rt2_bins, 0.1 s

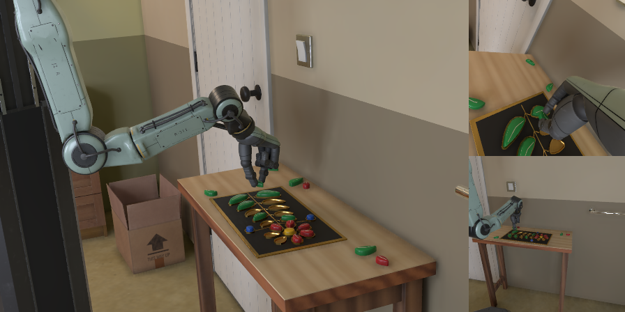R 334 407 64, -1 0 -100, 8 100 0, 4, tips 20 41 148, 21 73 149, 8 54 76, -14 52 68. Base. Camera 1218 -773 575, -60 74 -29, 79 61 -7

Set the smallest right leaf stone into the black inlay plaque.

0 137 118 128 128 128 101 254 128 128 128 128 128 128 128 128 128 128 128 128 128 128 128
